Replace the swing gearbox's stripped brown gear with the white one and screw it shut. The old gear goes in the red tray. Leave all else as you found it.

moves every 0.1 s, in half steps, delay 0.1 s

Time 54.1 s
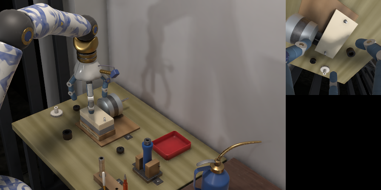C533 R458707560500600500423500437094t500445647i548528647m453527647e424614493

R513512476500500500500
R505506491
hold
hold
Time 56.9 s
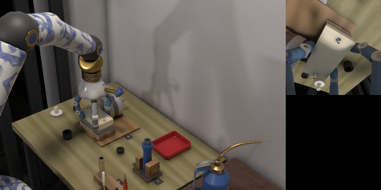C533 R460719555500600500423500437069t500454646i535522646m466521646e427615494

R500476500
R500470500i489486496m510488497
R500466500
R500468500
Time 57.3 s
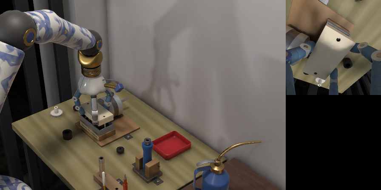C533 R460715556500600500423500437069t500454646i535522646m466521646e426614492

R499464498
R497460493i490486496m509487497
R491456480
R479464450
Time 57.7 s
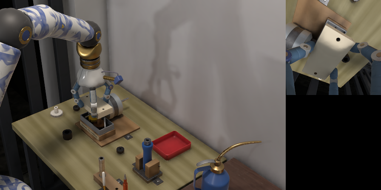C533 R459706554500600500423500437069t500453646i535521646m466520646e424610488

R467480423
R460506408i491486497m508488497
R461530410
R464552417
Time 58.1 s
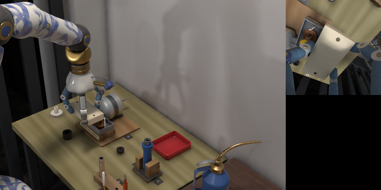C533 R452706537500600501423501437069t500453646i535521646m466520646e416602476

R467564427
R473574440i492485497m507488498
R479576455
R488564473
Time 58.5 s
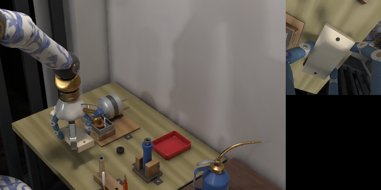C533 R446721524500600500423500437069t500453647i536520646m466520646e416602474

R493546485i492486497m506487497
R497534493
R498526496
R500520500
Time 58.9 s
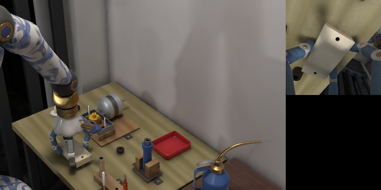C533 R445729522500600500423500436069t500453647i536520646m466520646e419603477

R503514501t500514498i492492498m505491498
R502508499t500505500i498497500m502497500
R500504500t500499500i501500500m499500500
Rt500499500m499500500
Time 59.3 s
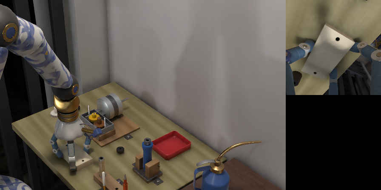C533 R445732522500600500423500437072t500451647i536521646m465520647e420605479

Rt500499500i502500500m498501500
Rt500498500i502501500m498501500
Rt500495500i507503500m493504500
Rt500492500i510505500m489506500
R500488500t500496500i508504500m491505500
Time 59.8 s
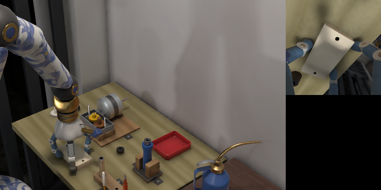C533 R445732522500600500423500437086t500445647i542524647m458524647e420605479

R500472500t500501500
R500456500500506500500t500503500i501501500
R502448504500512500500i498499500m502499500
R506436517500524500500t500506500i493496500m507496500
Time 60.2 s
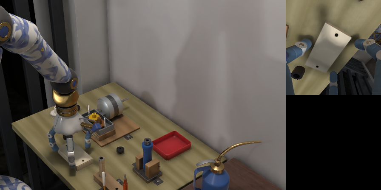C533 R445725522500600500421500439092t500446647i546526646m454527647e418603476

R512424532498536501500t500511500i489494500m510494500
R519428551498544501500t500512500i489494500m510494500e483498506
R524436566500548500500t500512500i490494500m510494500e496506524
R526450581500548500500t500512500i490494500m510494500
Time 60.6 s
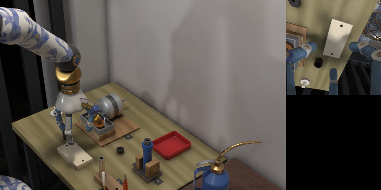C533 R448711530500600500408500462068t500457647i535520647m464521647e413601473

R530464585500548500500t500512500i490494500m510494500
R533480591500548500500t500513500i490494500m510494500
R531494591500546500500t500513500i489494500m510494500
R529512583500546500500t500502499i497499499m503498499
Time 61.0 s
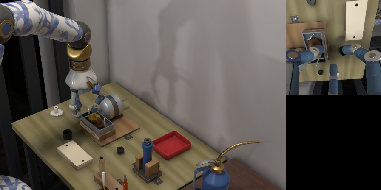C533 R454704548500600499400500496039t500473647i524513647m476514647e417605483

R524528572502546499500t500506498i492496497m508495497
R519534551502540499500t500503500i497498500m503498500
R511532528502530499500t500503499i497498499m503499499
R505520511502518499500t500507498i492495497m508496497
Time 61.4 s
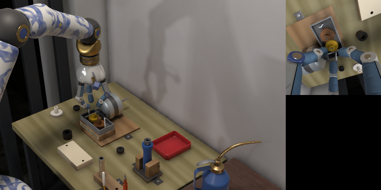C533 R459709561499600499403500526025t500480646i517510646m482510646e421614496

R500508504t500501501i500500501m501500501
Rt500502500i498499500m502498500
Rt500497501i504502502m497502502
Rm498501501
R501506497t500498501
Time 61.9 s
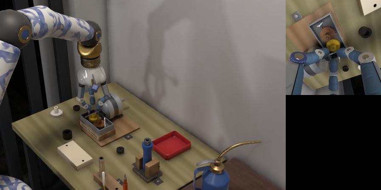C533 R459711562500600500405500531019t500482646i514508645m485509645e422616498

R499512498
R500522500
R500528500
R500528500
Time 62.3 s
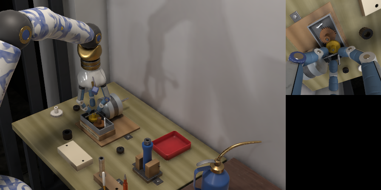C533 R459714562500600500405500531023t500480647i517510646m483510646e422617498

R500522500
R500516500
R500510500t500502500i499500501m501500501
R499506498t500505500i497498501m503498501
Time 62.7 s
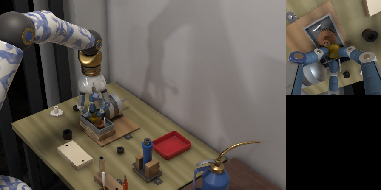C533 R459719562500600500405500531023t500480647i517510646m483510646e423618500

R499504498t500505500i496498500m504498500
Rt500505500i495497500m505497500
Rt500505500i495497500m505497500
Rt500505500i495497500m505497500
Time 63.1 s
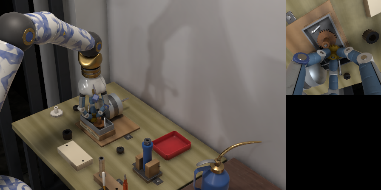C533 R459720562500600500405500531014t500486647i513508647m487508647e423618500

Rt500500499m501499499
Rt500504498i495497497m505497497
Rt500507496i491495494m510494494
Ri492496495m509495495
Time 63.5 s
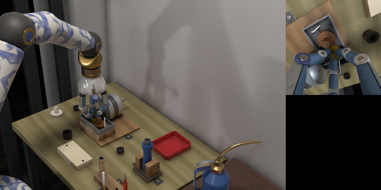C533 R459720562500600500405500531010t500487647i511506648m488507647e423618500

hold
hold
R500490500
R500478500
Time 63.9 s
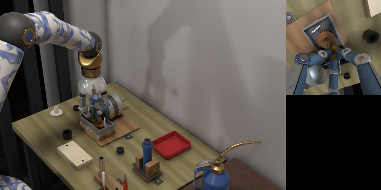C533 R459720562500600500405500531009t500488646i510506647m489506647e423618500

R500470500
R500468500
R500468500
R500464500
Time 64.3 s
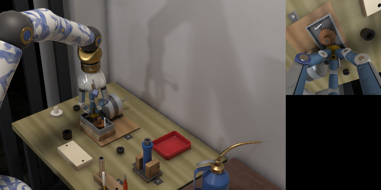C533 R459715562500600500405500531009t500488646i510506647m489506647e423617498

R498454501
R491442500
R471444498
R448460497i492495495m509494495
